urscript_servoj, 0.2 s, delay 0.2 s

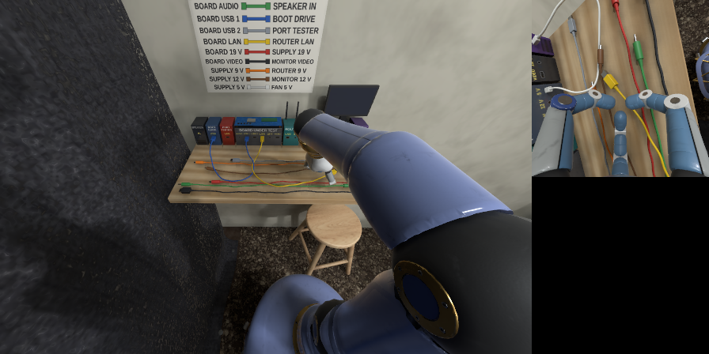R joints 6 -7 15 113 -31 58 -108, 463 -52 42, 35 -42 -84, -53 64 -55, 17, tips 0 -17 132, 14 8 132, -15 9 133. Torso joints 261. Base. Head 0 44. Camera 22 151 440, 72 0 -69, 0 -100 0
servoj([0.1121, -0.1170, 0.2546, 1.9747, -0.5430, 1.0204, -1.8917])
rq_move(224)
set_thumb([0.000, -0.017, 0.132])
set_index([0.014, 0.008, 0.132])
set_middle([-0.015, 0.009, 0.133])
set_torso([0.261])
set_base([0.000, 0.000, 0.0000])
set_head([-0.0010, 0.7667])

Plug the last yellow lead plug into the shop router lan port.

servoj([0.1343, -0.0356, 0.2330, 1.9622, -0.5830, 0.9560, -1.8701])
rq_move(223)
set_thumb([0.000, -0.017, 0.133])
set_base([0.000, 0.000, 0.0001])
